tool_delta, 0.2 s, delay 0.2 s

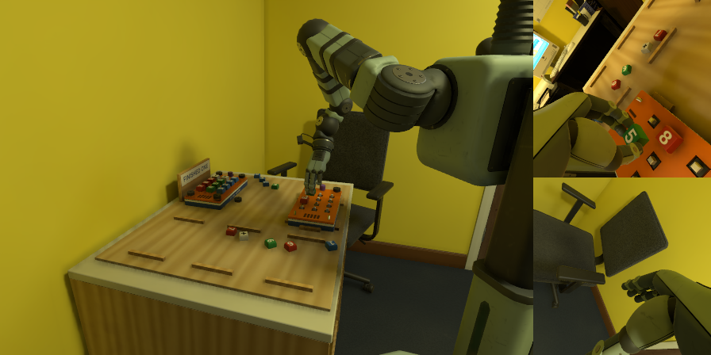R 607 188 1074, 0 100 0, -13 0 99, 81, tips 13 -10 103, 18 89 104, 3 90 105, -11 90 102. L 135 338 855, -1 100 2, 37 -1 93, 17, tips 13 -25 104, 20 -54 105, 5 -55 105, -9 -36 47. Base. Camera 433, 0 33 94, 100 0 0

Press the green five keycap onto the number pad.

R500500500500500500500 L485512520500499492486t502482494i499509497m500508497r500500501 B500500500
